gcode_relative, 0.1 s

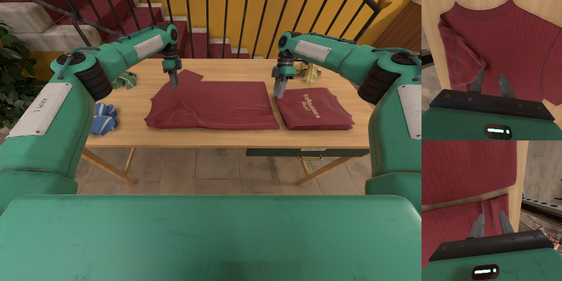R 679 -324 928, -47 1 -88, -88 -10 47, 35. L 755 183 928, -23 0 -97, 97 -12 -23, 35. Base. Head 0 57. Camera 126 -1 1384, 54 0 -84, 0 -100 0

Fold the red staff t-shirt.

M100 (base) 7.8 0.6 0.0
